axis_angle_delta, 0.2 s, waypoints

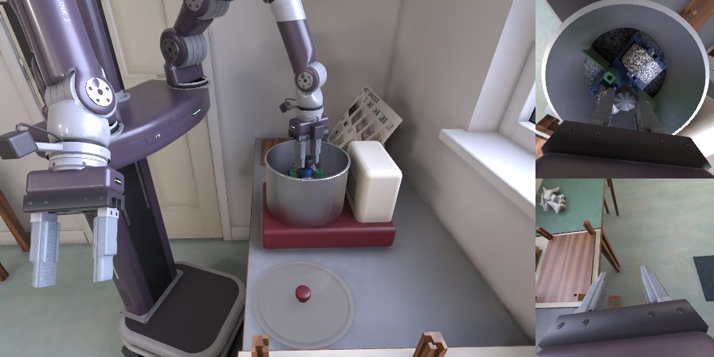R 311 -464 349, 30 -63 -71, -90 -44 0, 56. L 456 119 220, 2 -2 -100, 64 77 0, 37. Base. Camera 614 -611 628, -30 79 -53, 94 34 -2

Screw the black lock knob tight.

right position: -0.1 0.0 0.0; rotation: -0.89 -0.45 0.06 0.1
left position: -0.5 0.2 0.0; rotation: 0.04 0.01 -1.00 27.5; gripper: 0.0
base: 0.0 0.0 0.0
